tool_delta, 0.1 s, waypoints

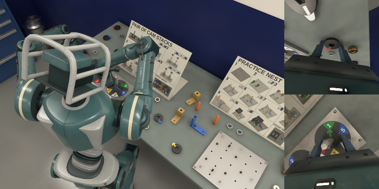R -153 995 794, 41 90 14, 32 0 -95, 60. L -394 1020 1095, 43 90 2, -5 1 100, 49. Base. Camera 1038, 0 81 59, 100 0 0

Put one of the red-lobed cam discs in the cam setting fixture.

R520501470500500501487 L485498470500499500491 B500500500
